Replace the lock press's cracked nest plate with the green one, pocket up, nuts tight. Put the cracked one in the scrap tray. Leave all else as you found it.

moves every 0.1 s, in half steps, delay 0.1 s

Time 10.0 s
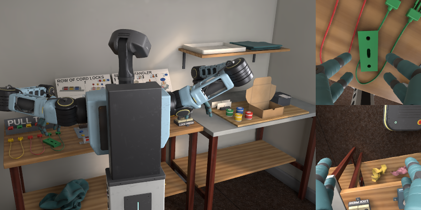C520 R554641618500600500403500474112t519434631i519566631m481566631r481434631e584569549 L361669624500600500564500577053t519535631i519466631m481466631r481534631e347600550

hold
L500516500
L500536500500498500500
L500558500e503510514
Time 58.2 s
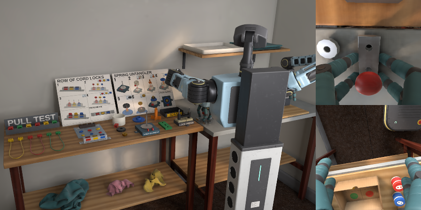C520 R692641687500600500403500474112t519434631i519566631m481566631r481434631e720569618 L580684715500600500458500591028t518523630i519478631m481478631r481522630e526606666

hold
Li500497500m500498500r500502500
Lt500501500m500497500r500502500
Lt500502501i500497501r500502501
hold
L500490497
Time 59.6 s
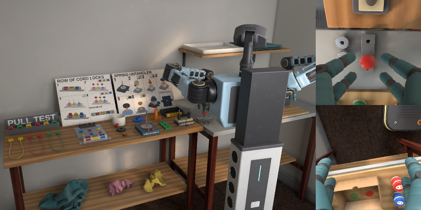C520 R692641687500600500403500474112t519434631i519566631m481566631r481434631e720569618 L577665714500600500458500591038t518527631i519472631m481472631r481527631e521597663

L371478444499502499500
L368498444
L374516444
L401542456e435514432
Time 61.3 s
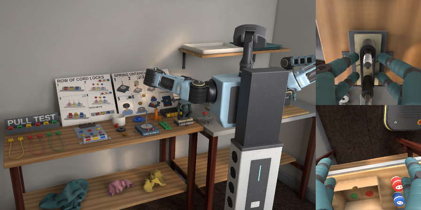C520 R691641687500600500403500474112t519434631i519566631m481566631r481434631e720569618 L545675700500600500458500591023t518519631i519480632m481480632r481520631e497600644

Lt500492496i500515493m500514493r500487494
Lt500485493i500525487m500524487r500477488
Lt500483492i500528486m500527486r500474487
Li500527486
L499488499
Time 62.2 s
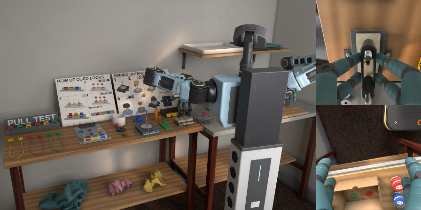C520 R692641687500600500403500474112t519434631i519566631m481566631r481434631e720569618 L545670700500600500458500591017t518516630i519483631m481484630r481517630e496599643

L499430499
L499436499
L499448499
L521460492
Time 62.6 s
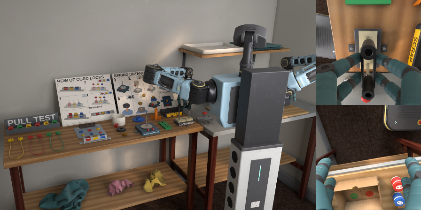C520 R692641687500600500403500474112t519434631i519566631m481566631r481434631e720569618 L545659700500600500458500591017t518516630i519483631m481484630r481517630e496595642

L559470482
L597478471e535478536
L621486463e549474547
L631494459
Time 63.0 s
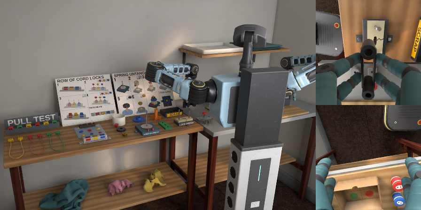C520 R691641687500600500403500474112t519434631i519566631m481566631r481434631e720569618 L555654698500600501458499591017t518516630i519484631m481484630r481517630e499592644

L633498459499500499500
L633504459
L629516460
L611542465
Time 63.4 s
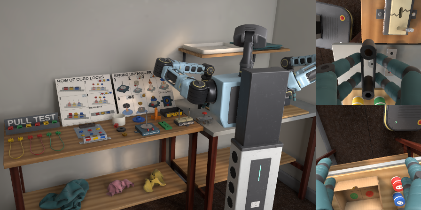C520 R692641687500600500403500474112t519434631i519566631m481566631r481434631e720569618 L578654691499600500458500591017t518516630i519484631m481484630r481517630e509589654

L580580474
L546610483
L520624491
L506612494
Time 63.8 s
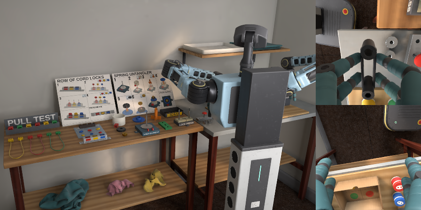C520 R692641687500600500403500474112t519434631i519566631m481566631r481434631e720569618 L591667687499600500458500591017t518516630i519484631m481484630r481517630e521593662

L500586497
L500554497
L500526497
hold
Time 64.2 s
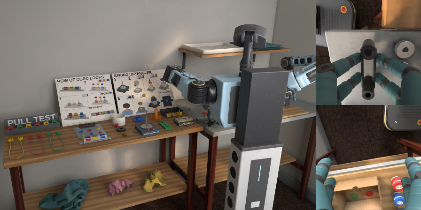C520 R692641687500600500403500474112t519434631i519566631m481566631r481434631e720569618 L592681687500600500458500591017t518516630i519484631m481484630r481517630e523600664

hold
L497500497
hold
Lt500488495i500521490m500520491r500481491
Lt500496499i500507498m500507498r500493498
Lt500501500i500499500m500499500r500501500
Lt500503500i500497500m500497500r500503500
Lt500505500i500495500m500495500r500505500
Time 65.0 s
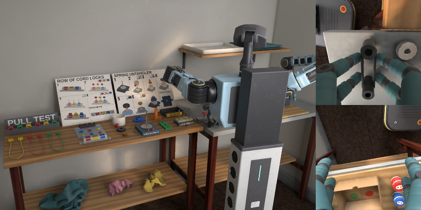C520 R692641687500600500403500474112t519434631i519566631m481566631r481434631e720569618 L591682687500600500458500591019t518518630i519482631m481482631r481518630e523601664

Lt500518500i500482499m500482499r500518500
Lt500516501i500483500m500484500r500516501
Lt500511501i500488500
Lr500505500
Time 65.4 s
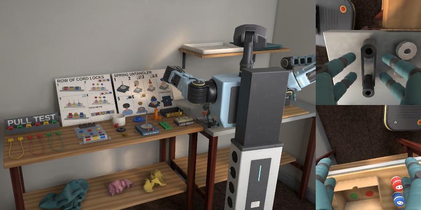C520 R692641687500600500403500474112t519434631i519566631m481566631r481434631e720569618 L591682687500600500458500591047t518532631i519469631m481469631r481531631e523601664

hold
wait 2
L499498499
L499486499
L499472499
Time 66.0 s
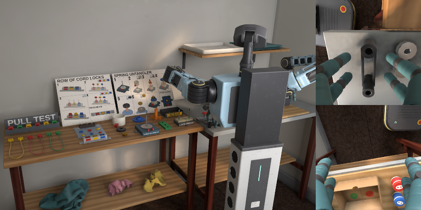C520 R692641687500600500403500474112t519434631i519566631m481566631r481434631e720569618 L591682687500600500458500591054t518535631i519465631m481465631r481535631e523601664

L499452499e494472494
L497434497e494460492
L489408500e484452485
L473390505
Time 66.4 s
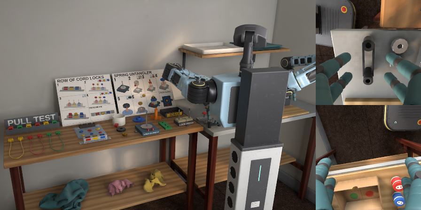C520 R692641687500600500403500474112t519434631i519566631m481566631r481434631e720569618 L591674687500600500458500591054t518535631i519465631m481465631r481535631e522597663

L438404516
L402432525
L375466533
L364486536
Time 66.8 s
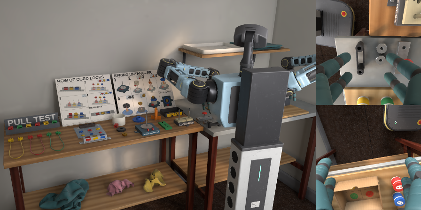C520 R692641687500600500403500474112t519434631i519566631m481566631r481434631e720568619 L580659690500600500458500591054t518535631i519465631m481465631r481535631e514590658

L359496537
L361502536
L369520533
L385544528
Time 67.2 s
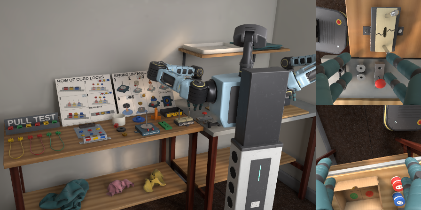C520 R692641687500600500403500474112t519434631i519566631m481566631r481434631e720569618 L558658697501600500458501591054t518535631i519465631m481465631r481535631e501592648

L423578520
L459604511e494534500
L487604502e505534513
L497584497
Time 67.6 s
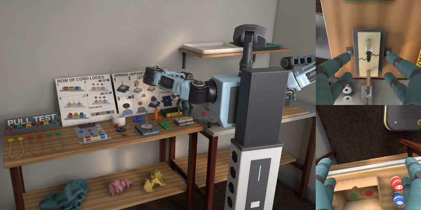C520 R691641687500600500403500474112t519434631i519566631m481566631r481434631e721569618 L545671700501600500458501591054t518535631i519465631m481465631r481535631e496598643

L500550497
hold
hold
hold
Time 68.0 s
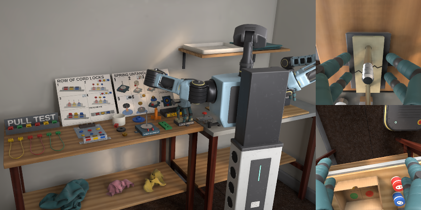C520 R691641687500600500403500474112t519434631i519566631m481566631r481434631e720568618 L545680700500600500458500591054t518535631i519465631m481465631r481535631e497601645

hold
Lt500494500i500506500m500506500r500494500
Lt500488500i500512500m500512500r500488500
Lt500491500i500508500m500508500r500492500
Lt500494499i500509499m500509499r500491499
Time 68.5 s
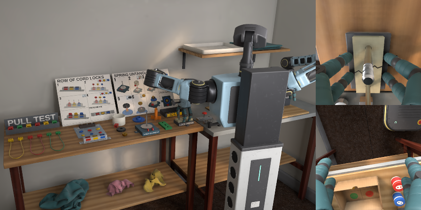C520 R691641687500600500403500474112t519434631i519566631m481566631r481434631e720568619 L545680700500600500458500591048t518532632i519467632m481467631r481532631e497601645

Lt500487496i500521494m500521495r500480495
Lt500480493i500532489m500532489r500469489
L500496497
L500478497
L500456497
L500430497t500485496m500525491
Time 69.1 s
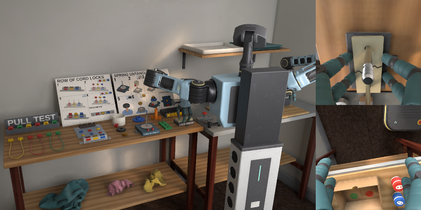C520 R691641688500600500403500474112t519434631i519566631m481566631r481434631e720568618 L545679700500600500458500591038t518526630i519472631m481473630r481527631e497601645

L500420497i500525491m500526490r500477492
L499416499
L499418499
L500430497
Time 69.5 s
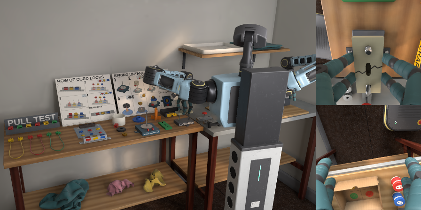C520 R691641687500600500403500474112t519434631i519566631m481566631r481434631e720568618 L545665700500600500458500591038t518527630i519472631m481473630r481527631e496597643

L497446503
L482458533
L468464569500498500500
L453474599
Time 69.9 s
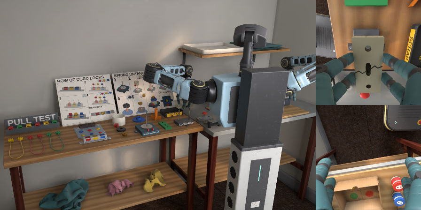C520 R691641687500600500403500474112t519434631i519566631m481566631r481434631e720568619 L544656703500600500458500591038t518527630i519472631m481473630r481527631e496593642

L446486614e548500551
L444496620
L442504622
L445526613
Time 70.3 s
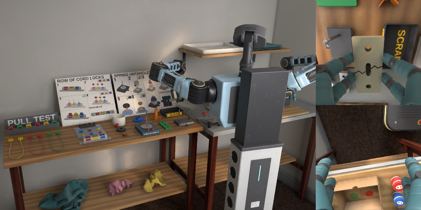C520 R691641687500600500403500474112t519434631i519566631m481566631r481434631e720569618 L535654722501600499458501591038t518527630i519472631m481473630r481527631e504594650

L451554597
L466590567
L480612536
L490612513
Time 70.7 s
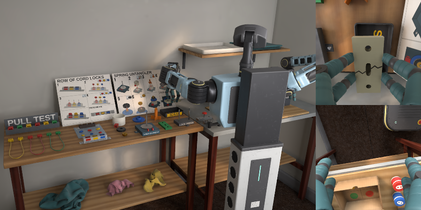C520 R692641688500600500403500474112t519434631i519566631m481566631r481434631e720569618 L528663738501600499458502591038t518527630i519472631m481473630r481527631e517600661

L496596502
L499570499
L500546497
L500524497
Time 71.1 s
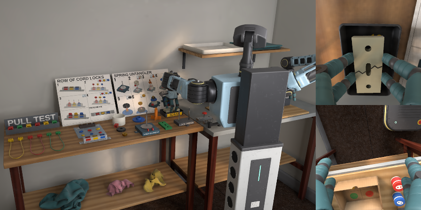C520 R691641687500600500403500474112t519434631i519566631m481566631r481434631e720569618 L527679739500600500457500591038t518527630i519472631m481473630r481527631e521609663

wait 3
Lt500488497i500519495m500520494r500482495
Lt500496499i500507499m500507499r500494499
Lt500501500i500499500m500499500r500501500
Lt500503500i500497500m500497500r500503500
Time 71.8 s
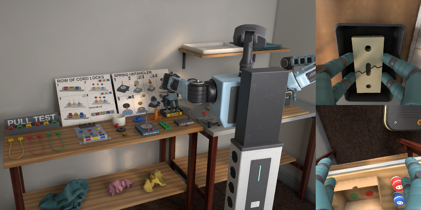C520 R692641687500600500403500474112t519434631i519566631m481566631r481434631e720569618 L527681739500600500458500591039t518527630i519472631m481473631r481528631e521611664

Lt500503500m500497500
Li500498500r500502500
hold
hold
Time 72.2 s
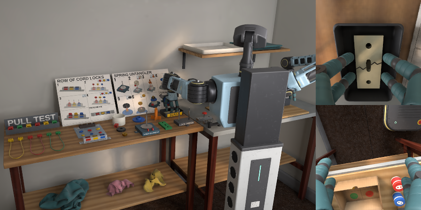C520 R692641687500600500403500474112t519434631i519566631m481566631r481434631e720569618 L527681739500600500458500591044t518530630i519470631m481470631r481530631e521611664

L499494499
L500468497i500498500
L498434496
L498400490500506500500m500499500r500501500
L495384479500514500500t500501501m500498500r500501500
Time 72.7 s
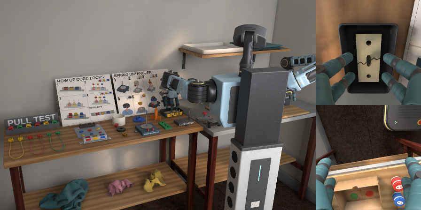C520 R692641688500600500403500474112t519434631i519566631m481566631r481434631e720569618 L527675739500600500458500591046t518531630i519468631m481470631r481531631e520609663

L487398449500542500500
L480424417500570500500t500501501
L472456388500594500500
L470480372499606499500t500501500e399478401
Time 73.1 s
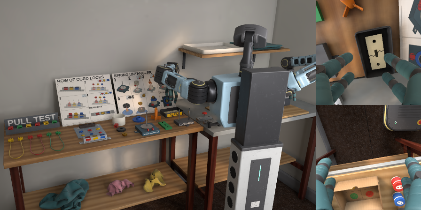C520 R692641687500600500403500474112t519434631i519566631m481566631r481434631e720569618 L525659730499600501483499598048t518532631i519468631m481468631r481532631e510599657

L468494365497612500500
L470500364497614500500
L470502364497614500500
L470508366497614500500
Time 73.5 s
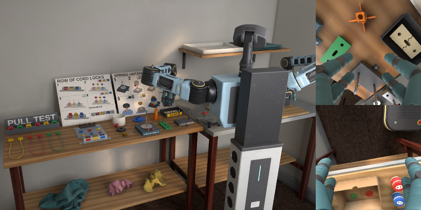C520 R691641687500600500403500474112t519434631i519566631m481566631r481434631e720569618 L520657708499600502545499589048t518533631i519468631m481468631r481532631e494596639

L472530379497604500500
L476554397497588500500
L484568430497558500500
L491564461497532500500
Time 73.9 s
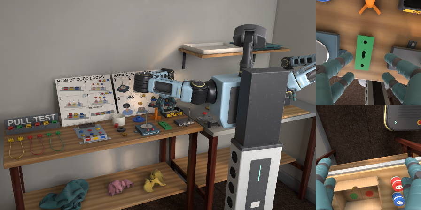C520 R691641687500600500403500474112t519434631i519566631m481566631r481434631e720569618 L516663689500600501587500550048t518533631i519468631m481468631r481532631e485600621

L498544484
hold
L500506497
hold
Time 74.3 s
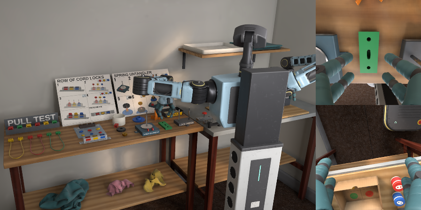C520 R691641687500600500403500474112t519434631i519566631m481566631r481434631e721569619 L515670686500600500591500542048t518533631i519468631m481468631r481532631e483603617

hold
hold
L501518499t500502500i500497500m500498500r500503500
L501536499e502502507
L501558499
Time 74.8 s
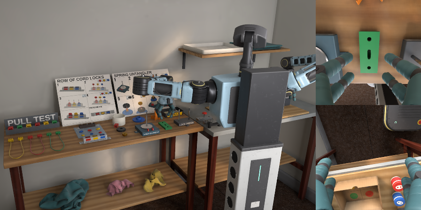C520 R691641687500600500403500474112t519434631i519566631m481566631r481434631e720569619 L515670686500600500591500542049t518533631i519468631m481468631r481532631e483603617

L500568500500500500500
L501564499
L501550499
L501528499
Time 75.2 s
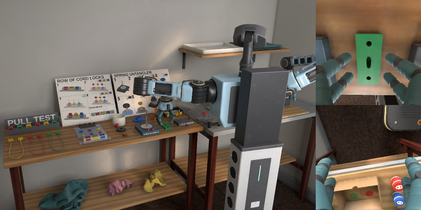C520 R691641687500600500403500474112t519434631i519566631m481566631r481434631e721568619 L515681686500600500591500542053t518534631i519466631m481466631r481534631e484605620

hold
hold
hold
hold
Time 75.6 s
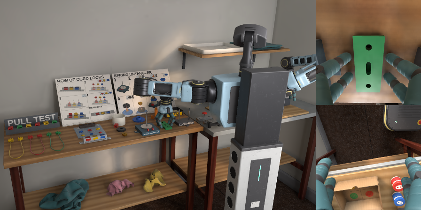C520 R691641687500600500403500474112t519434631i519566631m481566631r481434631e721568619 L515685686500600500591500542053t518534631i519465631m481466631r481534631e484606620

hold
Lt500489500i500511500m500511500r500489500
Lt500493499i500511499m500511499r500489499
Lt500486497i500522495m500522495r500477495
Lt500481494i500529489m500529489r500471489
L499494499i500527490m500528490r500471490
L499480499
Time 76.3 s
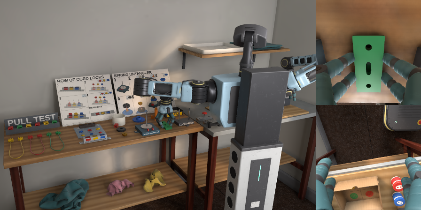C520 R691641687500600500403500474112t519434631i519566631m481566631r481434631e721568619 L515685686500600500591500542038t518527630i519473630m481473630r481528630e484606620

L499462499t500483495
L500446497
L500422500
L501396499
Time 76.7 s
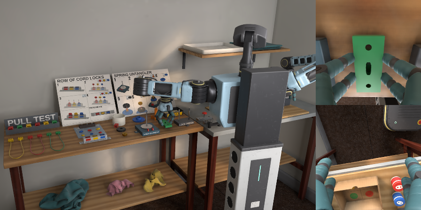C520 R691641687500600500403500474112t519434631i519566631m481566631r481434631e721568619 L515680686500600500591500542038t518527630i519473630m481473630r481527630e484605619

L511380505500482500500
L530380512499454499500e509460520
L553404523499422499500e515458539
L572438532499396499500
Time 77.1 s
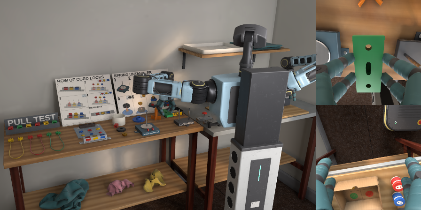C520 R691641687500600500403500474112t519434631i519566631m481566631r481434631e721568619 L517662687500600501586500550038t518527630i519473630m481473630r481527630e484601618

L582470536499380499500
L586488538500374500500
L586496538500372500500
L584500536500372500500e541478570
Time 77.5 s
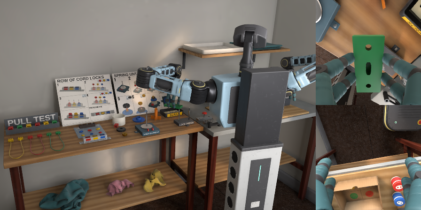C520 R691641687500600500403500474112t519434631i519566631m481566631r481434631e721569619 L529654693500600500539500592038t518527630i519473630m481473630r481527630e488595629

L577508532500384500500
L561524525500406500500
L541528517501436499500
L521522507501466499500
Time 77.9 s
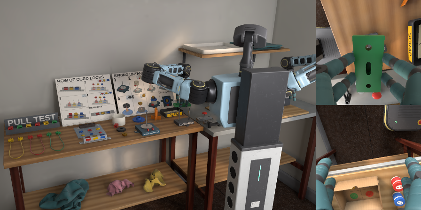C520 R692641687500600500403500474112t519434631i519566631m481566631r481434631e720569618 L542655699500600499472501596038t518527630i519473630m481473630r481527630e495593640

L507510501
hold
hold
hold
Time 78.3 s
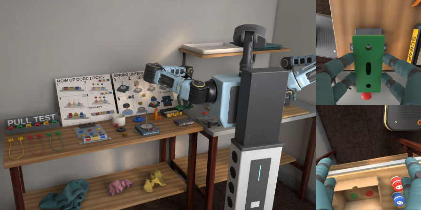C520 R691641687500600500403500474112t519434631i519566631m481566631r481434631e720569618 L545658700500600500458500591038t518527630i519473630m481473630r481527630e496593642

L499500499
L500504497
L500510497500502500500
L500512497
L500514497
